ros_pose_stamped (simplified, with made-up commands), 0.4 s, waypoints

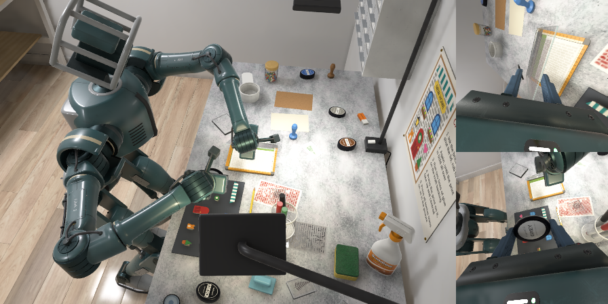R 395 -181 214, -1 71 -71, 100 1 -1, 69. L 474 70 125, -1 70 -71, 1 -71 -70, 39. Base. Camera 590 -864 1086, -14 67 -73, 98 19 -2
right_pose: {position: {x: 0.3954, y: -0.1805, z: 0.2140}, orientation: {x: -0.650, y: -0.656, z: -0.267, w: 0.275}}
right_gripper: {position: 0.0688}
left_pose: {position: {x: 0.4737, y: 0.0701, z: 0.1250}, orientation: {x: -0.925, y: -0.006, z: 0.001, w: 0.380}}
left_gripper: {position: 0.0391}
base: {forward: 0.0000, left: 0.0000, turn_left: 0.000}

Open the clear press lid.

right_pose: {position: {x: 0.3954, y: -0.1803, z: 0.2144}, orientation: {x: -0.650, y: -0.656, z: -0.267, w: 0.274}}
right_gripper: {position: 0.0621}
left_pose: {position: {x: 0.4735, y: 0.0974, z: 0.1478}, orientation: {x: -0.938, y: -0.006, z: 0.000, w: 0.347}}
left_gripper: {position: 0.0341}
base: {forward: 0.0000, left: 0.0001, turn_left: 0.000}
